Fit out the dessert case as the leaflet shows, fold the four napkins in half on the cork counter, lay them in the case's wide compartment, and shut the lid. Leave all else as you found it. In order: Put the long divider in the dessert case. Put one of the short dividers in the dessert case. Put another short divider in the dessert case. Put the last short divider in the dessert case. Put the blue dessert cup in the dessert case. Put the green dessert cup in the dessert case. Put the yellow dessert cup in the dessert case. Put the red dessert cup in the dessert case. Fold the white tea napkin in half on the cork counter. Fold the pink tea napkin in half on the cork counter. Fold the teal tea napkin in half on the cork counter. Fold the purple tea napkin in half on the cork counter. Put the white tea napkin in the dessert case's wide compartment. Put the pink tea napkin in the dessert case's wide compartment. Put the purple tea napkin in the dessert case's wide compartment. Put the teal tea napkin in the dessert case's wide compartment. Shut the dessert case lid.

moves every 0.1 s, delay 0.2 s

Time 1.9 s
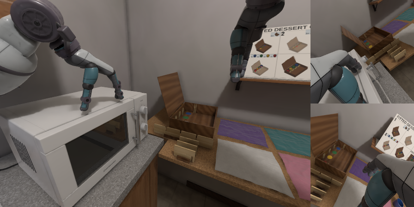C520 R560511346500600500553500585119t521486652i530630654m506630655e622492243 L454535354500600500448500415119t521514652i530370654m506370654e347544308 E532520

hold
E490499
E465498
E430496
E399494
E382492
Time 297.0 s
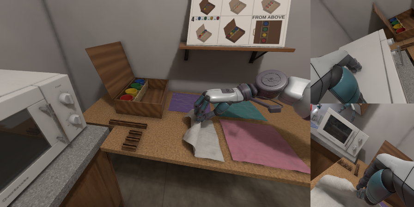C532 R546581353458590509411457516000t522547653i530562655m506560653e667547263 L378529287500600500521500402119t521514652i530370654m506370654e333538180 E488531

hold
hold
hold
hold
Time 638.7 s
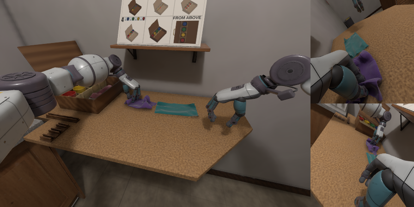C532 R566581348500600500420500560040t521528653i530588655m506588654e658554250 L461603427500600503403499523000t521458655i529439654m505440654e405542331 E510532

L501502501
L501503500
hold
L501503500
hold
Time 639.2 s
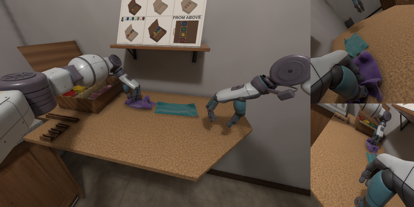C532 R566581348500600500420500560040t521528653i530588655m506588654e657554250 L461603427500600502403499523000t521458655i529439655m506440654e405542331 E510532

L501502500
L501501499501500499500
L500499499503500499500
L499496498507500498500
L499492497509501497500
L498489496511500496500
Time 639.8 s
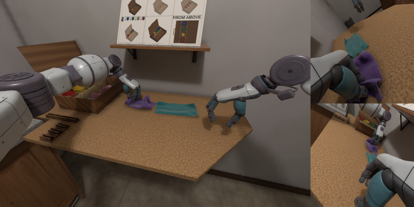C532 R566581348500600500420500560040t521528653i530588655m506588654e657554250 L461603426500600504403499523000t521458655i529439655m506440654e402542330 E510532

L498487495513500495500
L497486494514500495500e461496479
L497485493515500496500
L498483493514500496500
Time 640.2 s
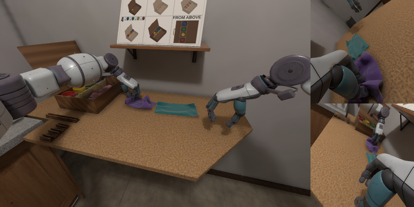C532 R566581348500600500420500560040t521528653i530588655m506588654e657554250 L461599426505598519403500523000t521458655i529439655m506440654e390542324 E510532

L498482492512499497500
L497479492508499497500
L496477491505498498500
L496477490502498499500e487488490
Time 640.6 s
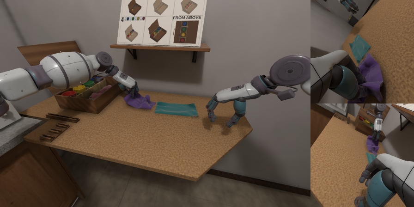C532 R566581348500600500420500560040t521528653i530588655m506588654e657554250 L461592424509592538403500523000t521458655i529438655m506440654e377540316 E510532

L496477490502498499500
L497475490501498499500
L496476490501497500500
L496475490501496500500
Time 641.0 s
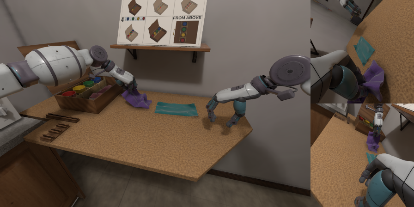C532 R566581348500600500420500560040t521528653i530588655m506588654e657554250 L459582420509590543402501520000t521458655i529438655m506440654e370536311 E510532

L494477488500495500500e488487489
L492477486498493500500
L491476483496491500500
L491477482495489500500
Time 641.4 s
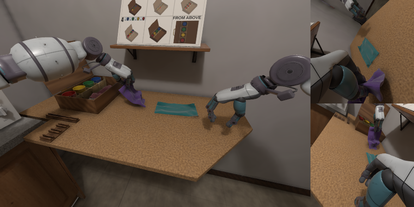C532 R566581348500600500420500560040t521528653i530588655m506588654e657554250 L458574416507589545401500515000t521458655i529438655m506440654e365532307 E510532

L491477482495489500500
L490478482495489500500
L490478483495490500500e490487487
L494486489497493500500e494488491
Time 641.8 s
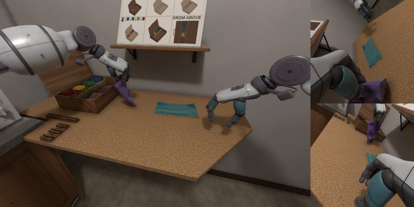C532 R566581348500600500420500560040t521528653i530588655m506588654e657554250 L453563409501591540400501500000t521458655i529438655m506440654e361527302 E510532

L498494496e498496497
hold
hold
hold
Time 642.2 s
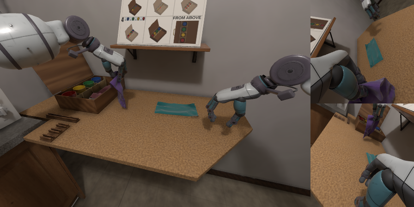C532 R566581348500600500420500560040t521528653i530588655m506588654e657554250 L451557404497593537401501490000t521457655i529438655m506440654e358523298 E510532

hold
hold
hold
hold
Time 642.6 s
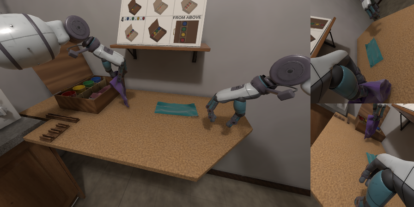C532 R566581348500600500420500560040t521528653i530588655m506588654e657554250 L451557404497593536401501490000t521457655i529438655m506440654e358524298 E510532

hold
hold
hold
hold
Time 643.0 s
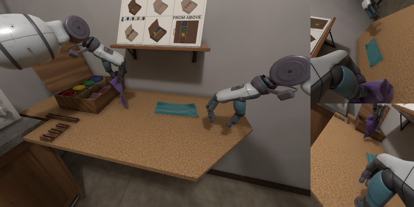C532 R566581348500600500420500560040t521528653i530588655m506588654e657554250 L451557404497593536401501490000t521457655i529438655m506440654e358524298 E510532

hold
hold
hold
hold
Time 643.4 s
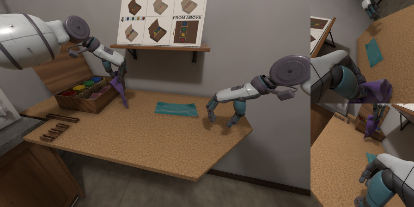C532 R566581348500600500420500560040t521528653i530588655m506588654e657554250 L451557404497593536401501490000t521457655i529438655m506440654e358524298 E510532

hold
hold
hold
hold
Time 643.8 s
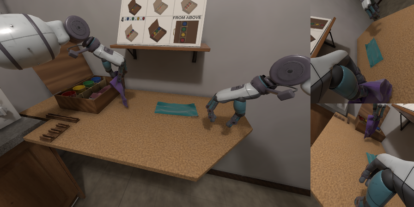C532 R566581348500600500420500560040t521528653i530588655m506588654e657554250 L451557404497593536400501490000t521457655i529438655m506440654e358524298 E510532

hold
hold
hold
L495490493499495500500
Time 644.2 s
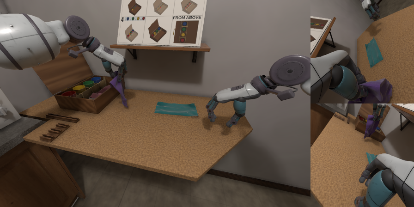C532 R566581348500600500420500560040t521528653i530588655m506588654e657554250 L451557404497593536400501490000t521457655i529438655m506440654e358524298 E510532

L489480487497490500500
L485475486496486499500
L485480490495485497500e492490488
L485484494495485496500e493490489
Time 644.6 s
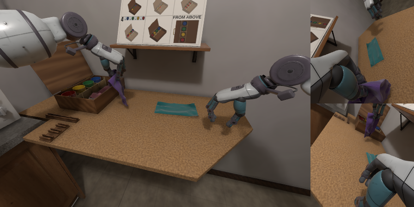C532 R566581348500600500420500560040t521528653i530588655m506588654e657554249 L449555402496593535401501486000t521457655i529438655m506440654e356522296 E510532

L485485497494485496500
L484485497494485496500
L484485496495485496500
L484485496495485496500
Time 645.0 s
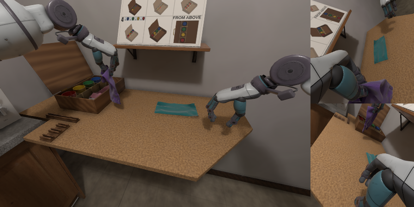C532 R566581348500600500420500560040t521528653i530588655m506588654e657554250 L442546398493596526407503463000t521457655i529438655m506440654e353519291 E510532

L484484496495485496500
L484485498495485496500
L484487499496485496500
L482489505497485496500e496494492
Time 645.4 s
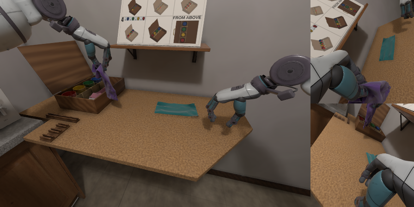C532 R566581348500600500420500560040t521528653i530588655m506588654e657554250 L437540396494598518416505446000t521457655i529438655m506440654e351517288 E510532

L480492511499484496500
L479495518501484495500
L478498523502484495500
L477499526502485495500
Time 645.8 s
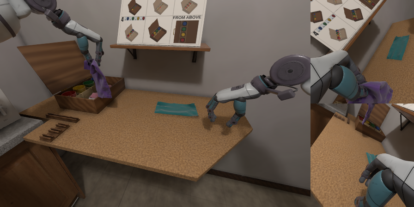C532 R566581348500600500420500560040t521528653i530588655m506588654e657554250 L430535397497599512430507429000t521457655i529438655m506440654e349516285 E510532

L477499527503485495500
L477499527503484495500
L478499526503484495500e501499501
L480499526503486496500e502497501
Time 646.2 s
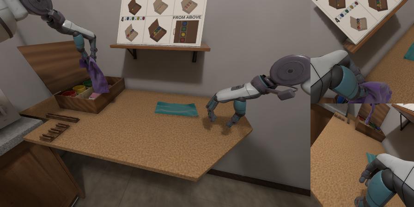C532 R566581348500600500420500560040t521528653i530588655m506588654e657554250 L420534407502599514450514414000t521457655i529438655m506440654e349517285 E510532

L483499527504488497500
L488501529503491498500
L494502530502494499500
L498502531502497499500
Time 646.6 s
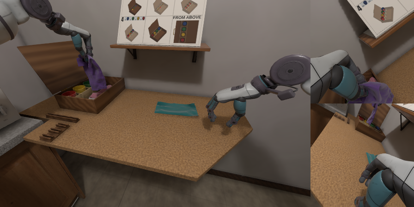C532 R566581348500600500420500560040t521528653i530588655m506588654e657554250 L411533418505598519470520407000t521457655i529438655m506440654e350516286 E510532

L500502532
L500503531502499500500e518496520
L501502531502499500500e518495517
L501502531503499500500e518497517
